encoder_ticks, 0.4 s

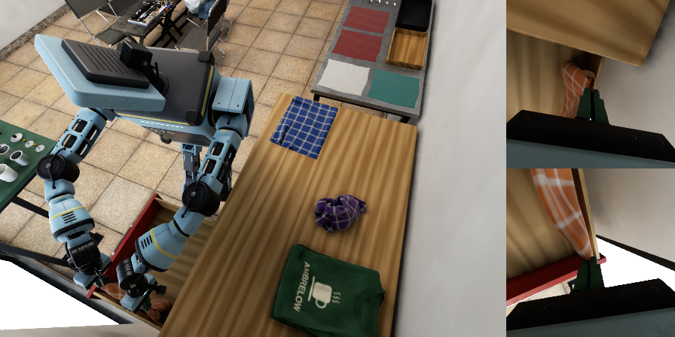R joints 105 15 -102 60 68 -66 -27, 685 -151 842, 36 -14 -92, 91 -15 38, 2. L joints 104 -1 -101 37 75 -60 127, 715 61 849, 39 3 -92, 91 -15 38, 4. Torso joints 436. Base. Camera 654 488 1852, -48 -16 -86, -22 97 -5
3247,2221,888,2726,2816,1298,1742,2,3235,2040,897,2475,2905,1363,3496,4,436,0,0,2048

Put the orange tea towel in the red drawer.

3225,2230,901,2749,2849,1266,1733,0,3219,2063,902,2527,2912,1316,3512,2,436,0,0,2048
